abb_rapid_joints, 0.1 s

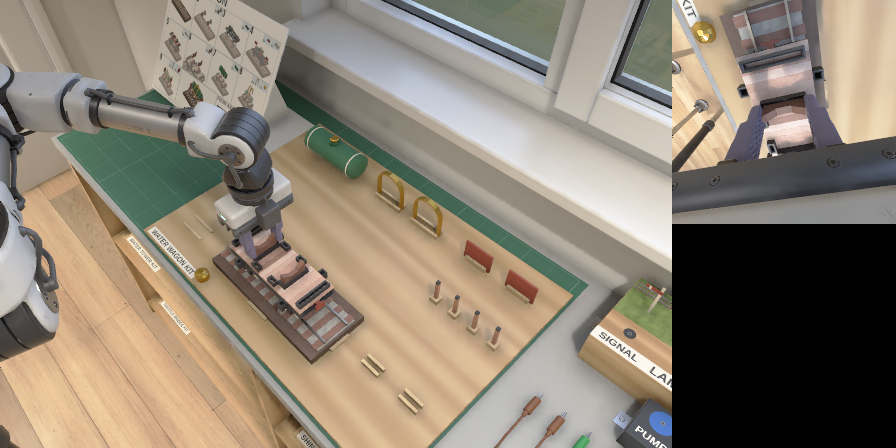R joints -67 92 95 133 -88 -85 33, 592 7 115, 0 2 -100, 99 -16 0, 43. Torso joints 642. Base. Camera 236 -476 817, 49 44 -75, 62 -78 -5
MoveAbsJ [-66.6,92.3,95.3,132.8,-87.6,-85.4,33.3], vmax, fine, tool0;
g_MoveTo 43.5;
Set_torso [642.5];
Set_base [0.0,0.0,0.0];

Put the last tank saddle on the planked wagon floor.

MoveAbsJ [-66.7,92.0,95.8,132.8,-87.1,-85.3,33.3], vmax, fine, tool0;
g_MoveTo 39.6;
